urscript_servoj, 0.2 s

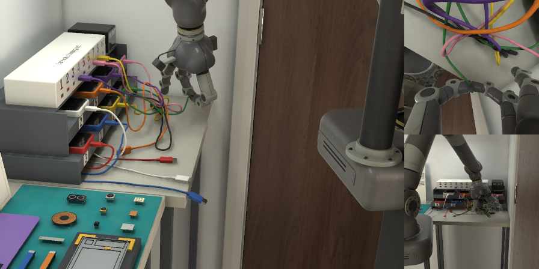R joints -55 29 -7 107 -31 50 26, 464 366 896, 24 -13 -96, 89 42 16, 0, tips 0 -11 158, 30 94 176, 0 7 160, -30 94 177. Torso joints 708. Base. Camera -944 607 1415, 90 -17 -39, -17 -99 4
servoj([-0.9646, 0.5038, -0.1151, 1.8618, -0.5436, 0.8694, 0.4479])
rq_move(255)
set_thumb([0.000, -0.011, 0.158])
set_index([0.030, 0.094, 0.176])
set_middle([0.000, 0.007, 0.160])
set_ring([-0.030, 0.094, 0.177])
set_torso([0.708])
set_base([0.000, 0.000, 0.0000])

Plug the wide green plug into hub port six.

servoj([-0.9543, 0.5354, -0.1121, 1.8320, -0.5511, 0.8690, 0.4204])
set_thumb([0.000, -0.005, 0.154])
set_middle([0.000, -0.005, 0.154])
set_ring([-0.030, 0.095, 0.177])
set_base([0.000, 0.000, -0.0001])
